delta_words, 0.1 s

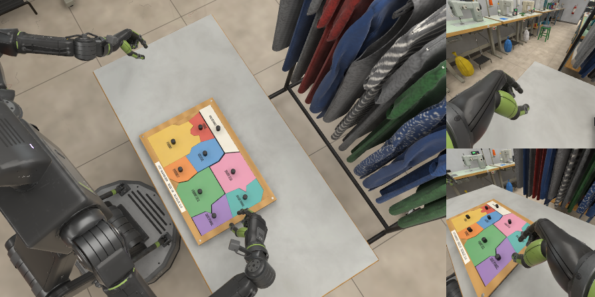R 42 1231 179, -53 78 34, 54 0 84, 17, tips 15 24 125, 15 69 126, 6 43 74, -10 40 66, -22 38 59. L -287 1217 776, 63 77 -10, -16 0 -99, 17, tips 15 -24 125, 15 -69 126, 7 -43 74, -10 -40 66, -21 -39 60. Base. Camera 1336, 0 95 32, 100 0 0

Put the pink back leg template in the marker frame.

R up 6 near 51 cw 9 tipleft 1t500500500i500500500m500500500r500500500l500500499 L right 0t500500500i500500500m500500500r500500500l500500500 B500500500
